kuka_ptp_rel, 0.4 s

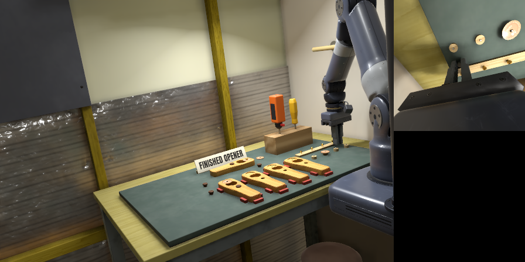R joints 26 39 95 1 46 -27, 443 -187 37, 0 1 -100, -1 100 1, 11. Torso joints 519. Base. Camera -534 847 437, 89 -41 -20, -44 -88 -15

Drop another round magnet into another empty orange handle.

PTP_REL {A1 -3.06, A2 -7.73, A3 2.39, A4 -0.05, A5 5.32, A6 3.13}
GRIP(7.7)
